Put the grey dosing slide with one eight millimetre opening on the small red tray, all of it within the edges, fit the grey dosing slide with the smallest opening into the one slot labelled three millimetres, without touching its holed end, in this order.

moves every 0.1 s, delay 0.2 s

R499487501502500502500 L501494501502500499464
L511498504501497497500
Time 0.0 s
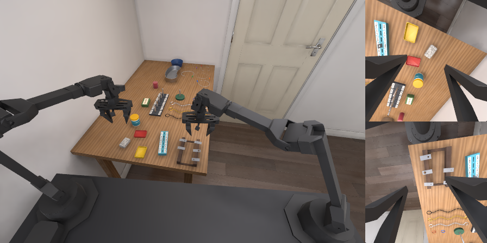C545 R517636367501600499400501507066 L424630380500600499400500508065

L526504509499493494500
L543512514495483487500
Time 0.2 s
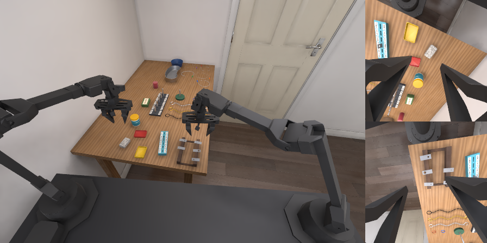C545 R517636367502600499400502507066 L425630381500600499400500506030

L554519517491472479500
L557524517486460474500
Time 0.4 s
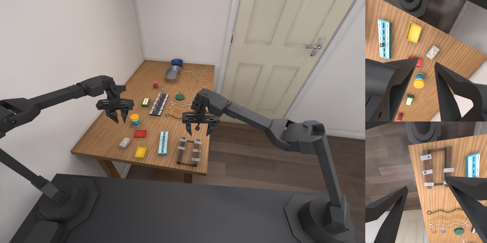C545 R517636367502600499400502507066 L432633382507600496400507497030

L553526515482452472500
L547526514479447474500
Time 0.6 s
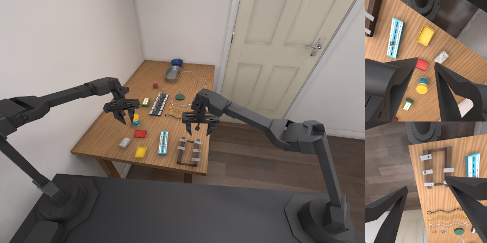C545 R517636367502600499400502507066 L441637384522597491405519474030

L542527513477445476500
L539529512475445480500
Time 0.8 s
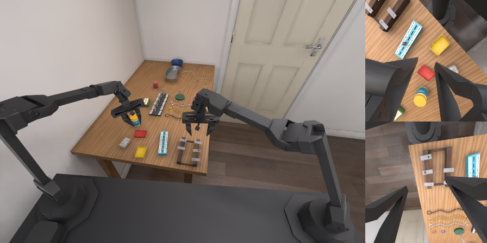C545 R517636367502600499400502507066 L446640386535593489416526453030

L538529511474445482500
L538533511474447485500
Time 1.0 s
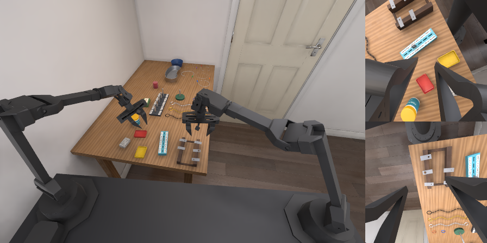C545 R517636367502600499400502507066 L454646388551585490443525421030

L538538510475450488500
L535540509481461491500
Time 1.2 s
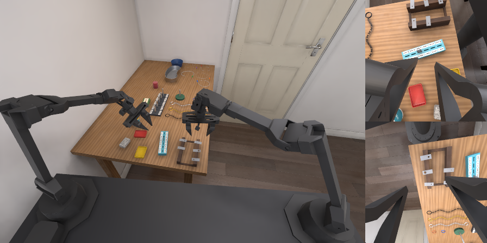C545 R517636367502600499400502507066 L460651390560580494471516406030

L528537509
L519527507496489497500
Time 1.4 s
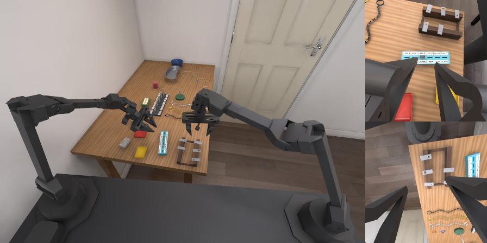C545 R517636367502600499400502507066 L464656391564577498488507401030

L511515505
hold
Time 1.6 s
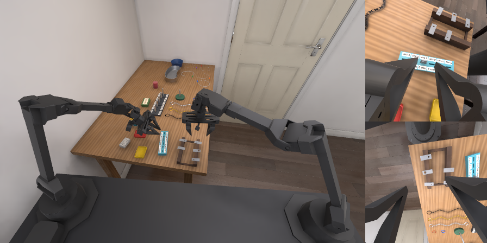C545 R517636367502600499400502507066 L467662392565576500497503400030

hold
hold
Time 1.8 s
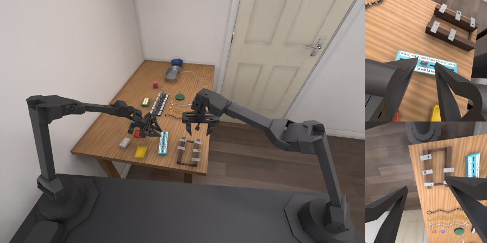C545 R517636367502600499400502507066 L468664392565576501498503400030

hold
hold
L504504501501499499497
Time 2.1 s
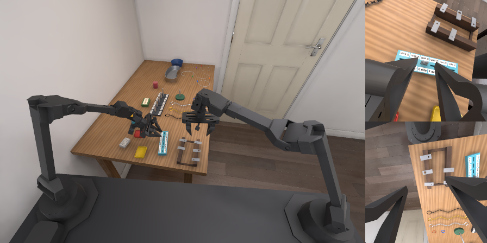C545 R517636367502600499400502507066 L468664392565576501498503400030

R499488501 L504512499501499500500
L505517498
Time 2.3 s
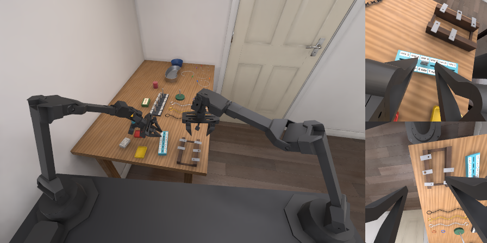C545 R517636367502600499400502507066 L468665392565576501498503400027

L505518498
L505514499500499500500
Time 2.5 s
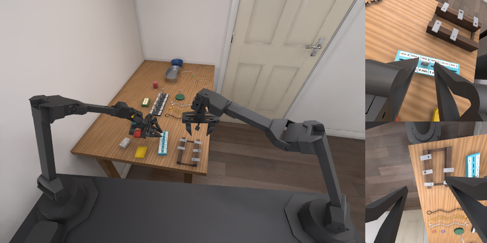C545 R517636367502600499400502507066 L468667392565576502498503400027

L504510500
L504506501
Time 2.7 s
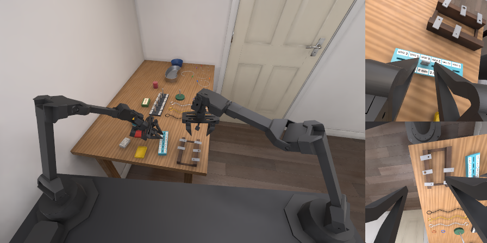C545 R517636367502600499400502507066 L469670392564576502499503400027

hold
L503500501501500500500
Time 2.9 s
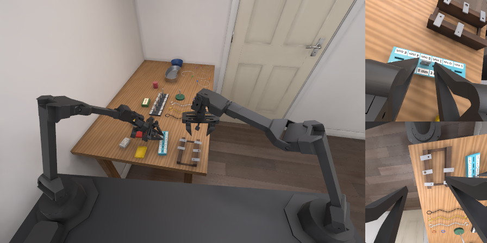C545 R517636367502600499400502507066 L469672392564577502499503400027

hold
hold
